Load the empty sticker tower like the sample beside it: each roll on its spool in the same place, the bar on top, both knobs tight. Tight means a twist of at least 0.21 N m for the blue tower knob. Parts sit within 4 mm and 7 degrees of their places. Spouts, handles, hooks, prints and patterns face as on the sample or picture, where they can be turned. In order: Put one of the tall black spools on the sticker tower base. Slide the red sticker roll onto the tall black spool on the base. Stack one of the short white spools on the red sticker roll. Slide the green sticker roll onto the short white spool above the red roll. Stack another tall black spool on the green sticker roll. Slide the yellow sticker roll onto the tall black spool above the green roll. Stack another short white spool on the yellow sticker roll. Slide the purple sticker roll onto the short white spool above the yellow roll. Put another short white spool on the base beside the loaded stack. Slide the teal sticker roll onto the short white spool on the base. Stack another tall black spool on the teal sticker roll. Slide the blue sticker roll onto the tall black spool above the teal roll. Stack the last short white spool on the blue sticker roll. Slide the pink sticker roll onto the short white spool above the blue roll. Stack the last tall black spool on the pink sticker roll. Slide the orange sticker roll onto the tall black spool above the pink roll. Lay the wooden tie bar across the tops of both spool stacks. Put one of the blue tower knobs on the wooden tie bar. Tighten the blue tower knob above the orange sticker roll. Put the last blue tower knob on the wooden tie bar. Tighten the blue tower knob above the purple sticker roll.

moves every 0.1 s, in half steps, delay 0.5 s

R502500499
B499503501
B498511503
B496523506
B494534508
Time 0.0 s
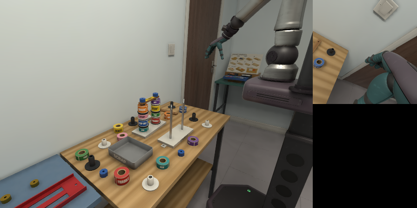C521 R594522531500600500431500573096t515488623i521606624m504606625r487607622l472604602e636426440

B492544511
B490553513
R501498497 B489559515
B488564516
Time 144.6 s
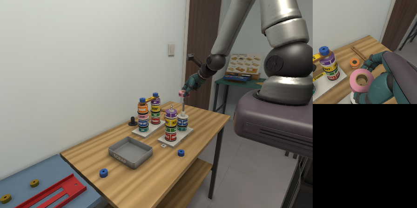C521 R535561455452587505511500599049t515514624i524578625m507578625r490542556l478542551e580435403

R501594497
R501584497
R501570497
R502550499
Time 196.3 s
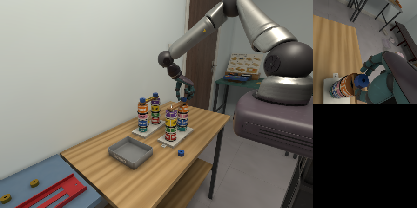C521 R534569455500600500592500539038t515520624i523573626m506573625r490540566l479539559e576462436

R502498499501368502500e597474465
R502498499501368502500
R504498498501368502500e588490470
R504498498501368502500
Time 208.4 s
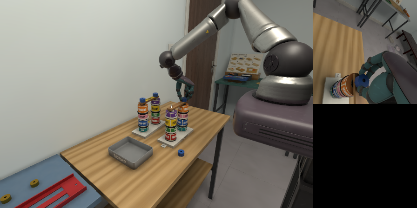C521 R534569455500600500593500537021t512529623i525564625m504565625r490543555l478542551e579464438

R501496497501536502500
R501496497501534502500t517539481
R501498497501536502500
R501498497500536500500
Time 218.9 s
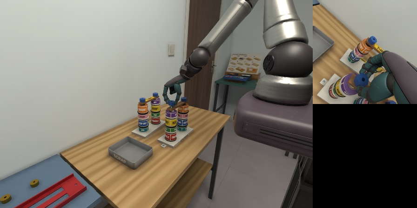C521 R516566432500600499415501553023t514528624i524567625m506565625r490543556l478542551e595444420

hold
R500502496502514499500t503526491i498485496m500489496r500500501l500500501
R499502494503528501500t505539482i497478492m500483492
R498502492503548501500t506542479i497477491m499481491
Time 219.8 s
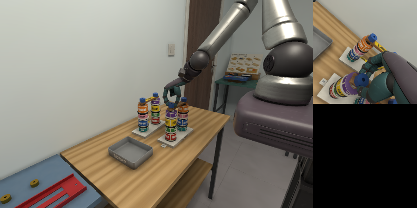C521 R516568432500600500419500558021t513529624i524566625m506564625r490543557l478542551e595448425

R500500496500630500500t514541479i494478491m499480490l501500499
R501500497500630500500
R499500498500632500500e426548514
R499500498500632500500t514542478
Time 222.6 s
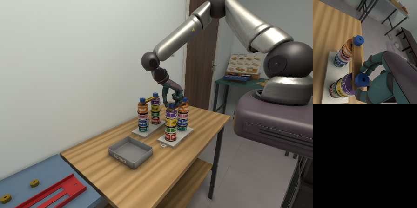C521 R515569431500600500586500551038t515520624i524573625m507573625r490540566l478539560e560463431

R504500498500374500500
R504500498500372500500
R503498501501372502500e605484490
R503498501499372503500
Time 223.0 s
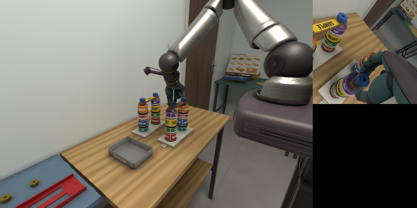C521 R515569431500600500525500597038t515520624i524573625m507573625r490540566l478539560e569456428

R503498501498372501500
R504498503498372501500
R502496504498372501500
R502498504498374501500e472506508
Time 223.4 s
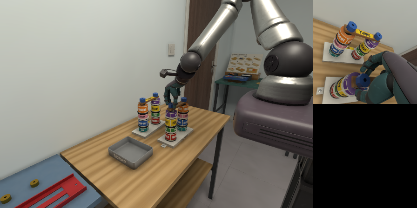C521 R515569431501600500450500587038t515520624i524573625m507573625r490540566l478539560e585450427

R504498503498374501500
R504498503498372501500
R504498503500372500500
R502500504499372498500e439548543
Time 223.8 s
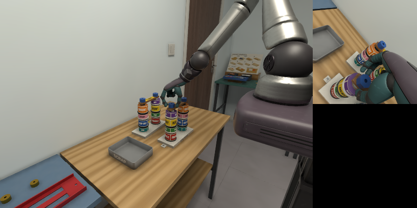C521 R515569431501600501403501526038t515520624i524573625m507573625r490540566l478539560e596447423

R502500504499374498500
R499500503499378498500t500504500i499495500m500495500
R499498503499398498500
R498498501499422498500t500504500i500495500m500495500
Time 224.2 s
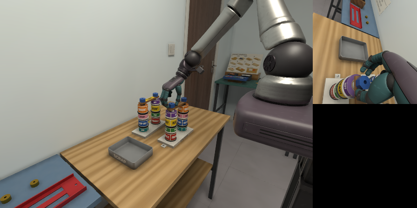C521 R515569430500600501413500450038t515520624i524573625m507573625r490540566l478539560e590450426

R498498501500456500500t500499500i500495500m500495500
R499500498500480500500i500495500m500495500
Ri500495500m500495500
Ri500495500m499500500
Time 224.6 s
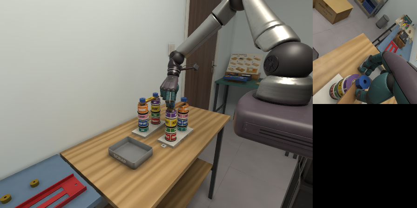C521 R516569431500600500473500404036t515521624i524572625m507572625r490540566l478539560e580458433

Rt501508499i499497499m499496499
R501500502500504500500t502525493i498489496m499489495r500500498l501501498
R499500503500514500500t504539485i497482492m499481491r500500497
R499498503500528500500t503532488i498483493m500484492l501501497
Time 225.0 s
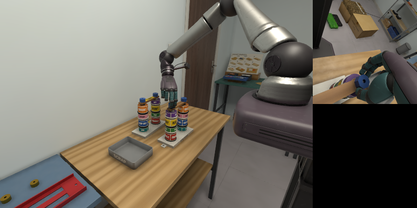C521 R515569431500600500508500400028t515522624i524565625m507566625r490540566l478539560e574462435

R499498503501548502500t503530489i498484494r500500497
R501498502503566501500t504533487i497482493m500482492r500500497l500500498
R501498502503592501500t504537484i495480492m498480490r500500497l500500498
R501498502500614500500t505539482i495479491m498479489r500500497l500500498
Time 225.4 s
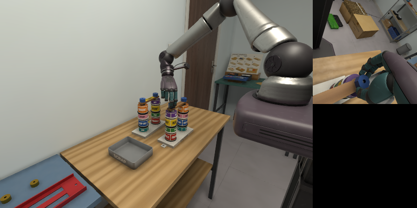C521 R515569431500600500507500400023t515525624i524563625m506564625r490541565l479539558e574462435

R500498500501630502500m499480490l500501498
R500498500501634502500r500501497l500501498
R500498500501634502500
R500498500501634502500m503483491l500501498
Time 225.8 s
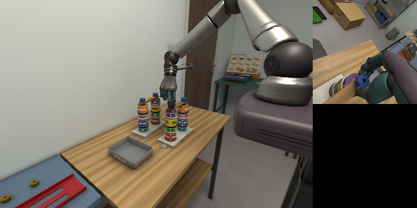C521 R515569431500600500478501403022t515527624i525563625m507564625r490540561l479540556e578460434

R500498500501634502500r499501499
R502498499500634500500e536496495
R503498496500634500500
R503498496500634500500r500501499
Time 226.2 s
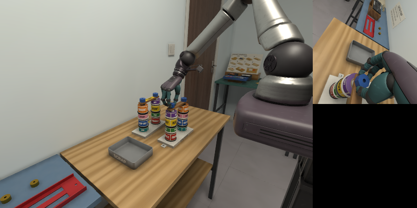C521 R515569431500600500416500445020t515527624i525563625m502561624r491541558l479541553e588452429

R503498496500634500500
R501498497500634500500
R501498497500634500500e387520512
R500498496500634500500
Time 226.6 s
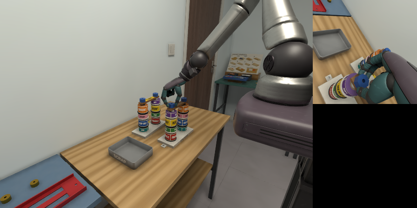C521 R515569432500600500403500524021t513526624i526563625m507563625r490542557l478542551e596447424

R500498496500634500500t509539482i495479491
R498498496500634500500e402544510
R498498496500634500500
R498498496500634500500t510539482
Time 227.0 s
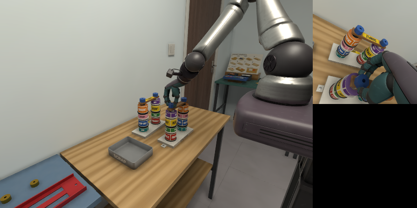C521 R515569432500600500451500587021t512527624i526562625m507563625r490543556l478542551e589451428

R498498496500634500500
R497498499500634500500
R497498499498634501500e477546525
R497498499499634503500
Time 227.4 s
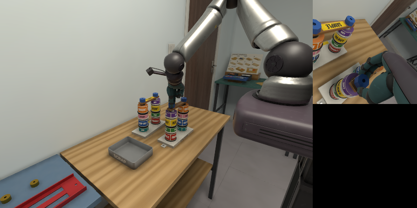C521 R516569432500600501530500595021t512527624i526562625m507563625r490543556l478542551e571456429

R498498501501634502500t510539481i494478490
R498498501501630502500t508530489i496483493m498485493
R499498503501610502500t502511497i500494498m499495498
R499498503501582502500t498499500i502500500m501502500
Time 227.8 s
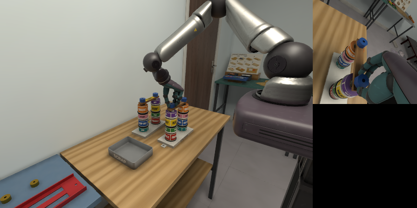C521 R516569431501600501590499543021t513527624i526563625m507563625r490543556l478542551e560464431

R500498504501548502500t498497500i501502500m501504500
R499498503t500496500i501505500m501505500
Rt502493500i500509500m500509500r500500503l501498502
Rt502496500i499507500m499508500r500499504l501497503
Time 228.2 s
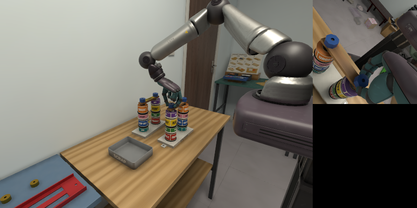C521 R515569431501600500594499466022t516526624i524564625m507562625r490543556l478542551e561470436

Ri498504500m499504500r500498507l500498505
Rt501501500r500499504
Rr500501503l500500502
Rr500500502l501500502
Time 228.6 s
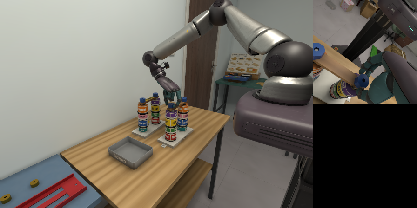C521 R515569431501600501580500440030t513522624i526568625m508568625r490543556l478542551e564470438

R501500497r500500502
Rl500500502
Rr500499501
Rr500499501l500500501
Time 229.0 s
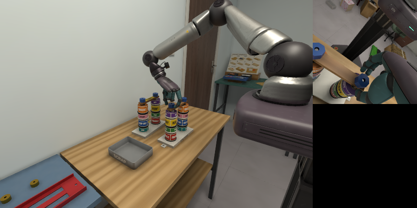C521 R515569432500600501580500440039t515520624i524573625m507574625r490541563l478539556e564470438

Rr500499501
hold
R502500499500488500500
R502500499500466500500
R502500499500434500500
R502498499500404500500
R502498499500384500500
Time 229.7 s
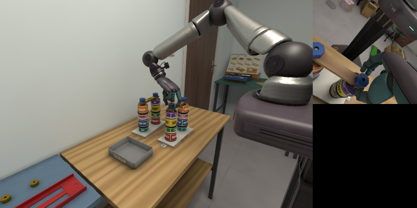C521 R515569431500600501580500441038t515520624i524573625m507574625r490540566l479539559e564470438

R502498499500376500500
R502498499502374499500e496474479
R502498499502374499500
R502498499502372499500
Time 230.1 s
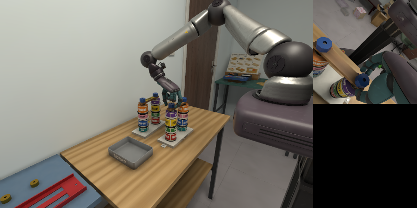C521 R515569431500600500593500462038t515520624i524573625m507574625r490540566l479539559e562470437

R502498499500372500500
R504498498500372500500
R502498499500374500500e565460491
R502498499502374499500
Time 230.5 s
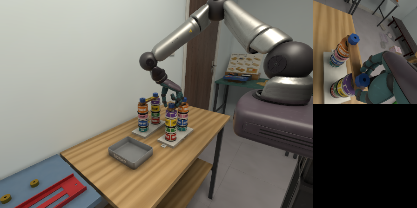C521 R515569432500600500593500536038t515520624i524573625m507574625r490540566l479539559e559466433

R502498499502374499500
R504498498500372500500e604470491
R504498498500372500500
R504498500498374501500e613484493
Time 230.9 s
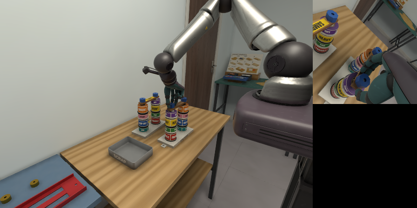C521 R515569431500600500541500591038t515520624i524573625m507574625r490540566l479539559e565459430

R503498501498374501500
R503498501499374503500
R503498501499372503500
R502498504499372503500
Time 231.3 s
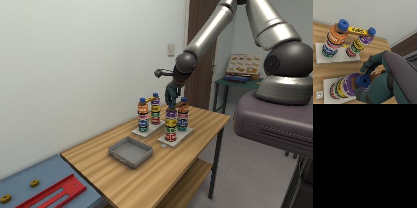C521 R515569431501600500466500594038t515520624i524573625m507574625r490540566l479539559e579453428

R502498504498374501500
R502498504500374500500
R504498503500374500500
R504498503500374500500e448538538
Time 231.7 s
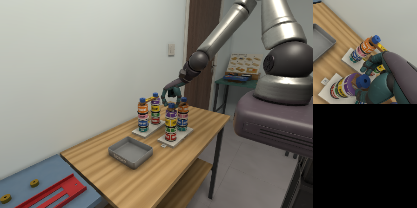C521 R515569431501600500410501543038t515520624i524573625m507574625r490540566l479539559e596449426

R504498503499374498500
R502498504499386498500t500504500i500496500m500495500
R501500502499408498500
R501500502499440498500i500495500m500495500
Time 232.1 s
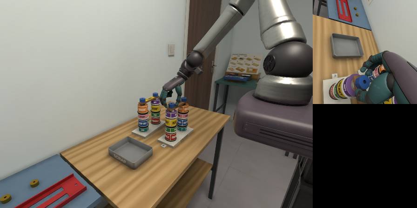C521 R515569431500600501406500467038t515520624i524573625m507574625r490540566l479539559e592447424

R500498500499470498500t500503500i500496500m500495500
Ri500496500m500495500
Rt500503500i500495500m499500500
Rt500499500i499500500m499499500
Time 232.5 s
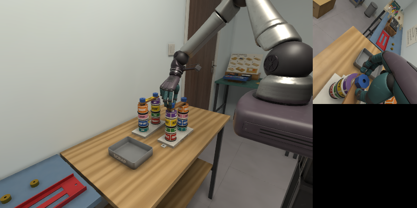C521 R515569431500600501452501412034t515522624i524571625m507571625r490540566l479539559e583454430

Rt501515497i499493498m499492497r500500499l500500499
R502500499500512500500t502524493i498488496m500486495r500500497l501500497
R502500499501536502500t502521494i499489497m500489496
R501498497501566502500t502524492i498487496m500488495r500500497l501501497
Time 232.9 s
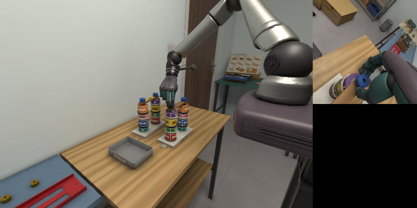C521 R515569431500600500470500404027t515525624i524566626m507567626r490540566l479539559e579457433

R501498497501596502500t503528489i498485495m499486494r500500497
R501498497500616500500t503529489r500500497l500501498
R501498497500626500500t504533487i497482494m499483493r500500497l500500498
R499498498501628502500t505537484i496480493m500481492r500500497l500500498
R499498498501628502500t506541480i496479492m500480490l500501498
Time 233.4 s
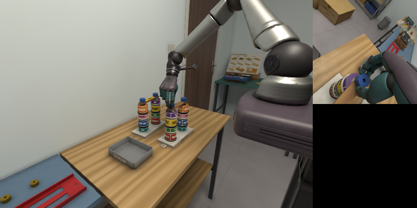C521 R515569431500600500463501407023t515527624i524566625m506565625r490540563l479539557e580457432

R502498499501628502500t506542479r500501498
R502500499500626500500l500501499
R501500497500626500500l500501499e522532534
R501500497500626500500r499501499
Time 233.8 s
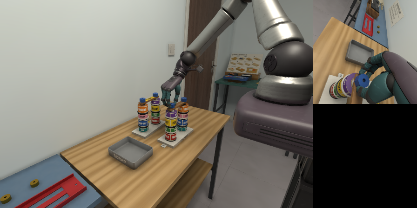C521 R515569431501600500415501447022t515527624i524564625m505564625r490540560l479540554e588450427

R501498497501628502500
R501498497501628502500e407524521
R501498497502628499500t506541480m499479490r500502499
R499498498500628500500e387530513
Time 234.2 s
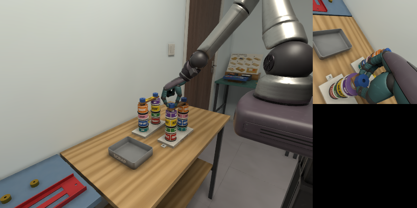C521 R515569432500600500403500522022t515527624i524564625m506564625r491541557l479541552e596448424

R498498496500628500500
R498498496500628500500
R498498496500626500500e417544509
R498498496500626500500
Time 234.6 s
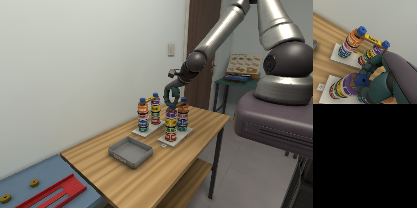C521 R515569432500600500446500584022t515528624i524565625m506564625r490541557l478542551e590452429

R499498498500628500500t509541480m496478489
R499498498500628500500
R499498498498628501500
R499498498498626501500e491540522
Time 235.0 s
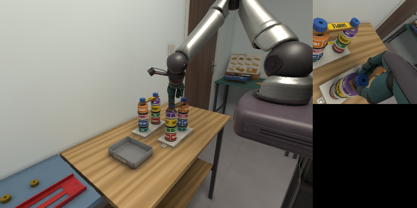C521 R515569432500600500521500598022t513528624i524564625m509565626r490543556l478542551e571457431

R500498500498628501500i497477491m501482491
R500498500500628500500
R500498500501614502500t502522493i498488496m501491496
R500498500501592502500t499500500i499500500m501500500
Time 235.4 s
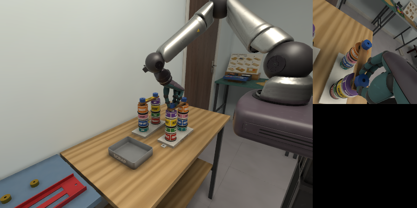C521 R515569431500600501583499555021t514528624i524565625m505563625r490543556l478542551e561465433

R502498499501560502500t500498500i499502500m500502500
R502498499500532500500t500496500i500504500m499504500
Rt500492500i500508500m500509500r500499502l500499501
Ri500506500m502509500r500497503l500500503
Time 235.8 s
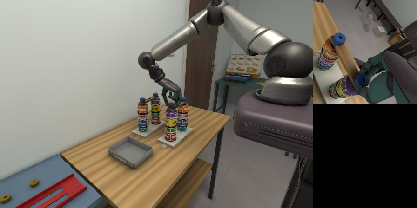C521 R515569431501600500598499481021t517528624i524565625m503562625r490543556l478542551e561471437

Rt499497500i500502500r500499505l500499503
Rm502502500r500499503l501498506
R502500499501486502500r500500502
R502500499500462500500t500501500r500500502l500500503
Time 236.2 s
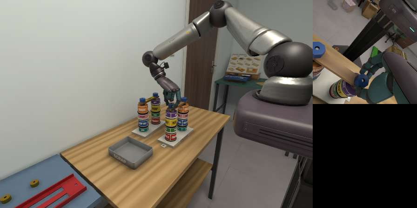C521 R515569431501600501581500441027t516525624i523568626m503565625r490543556l478542551e565472439

R502498499500430500500r500500502l500500502
R502498499500400500500r500500502
R502498499500378500500r500500502
R502498499500370500500r500500502e485478481
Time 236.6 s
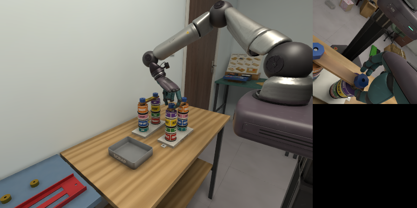C521 R515569431501600500580500440039t515519624i524573626m505573625r490541561l478540555e565472439

R502498499500368500500r500500502
R502498499502368499500
R502500499502366499500r500499501
R502498499502366499500e542460485
